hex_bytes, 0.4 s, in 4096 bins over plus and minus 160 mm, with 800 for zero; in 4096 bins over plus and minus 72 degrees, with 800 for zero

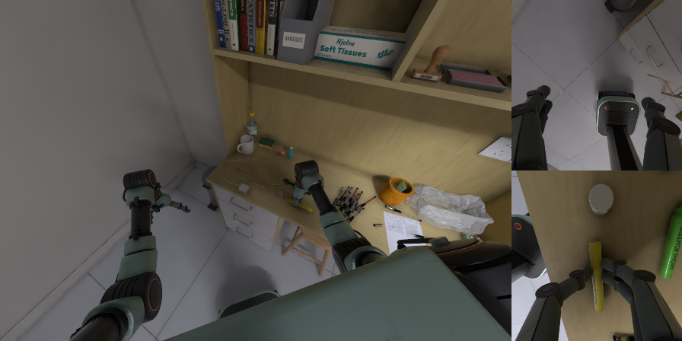R 198 727 419, 2 100 -1, 49 0 87, 10, tips 0 -13 145, 12 13 147, -12 13 147. L -366 670 326, 0 100 0, 96 0 28, 126, tips 0 75 145, 12 -74 147, -12 -74 147. Camera 1512, 0 76 65, 100 0 0

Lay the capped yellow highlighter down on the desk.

82380B83B800800800FFF800800800800800800800800800800800800800800800000800800800800800800800800800
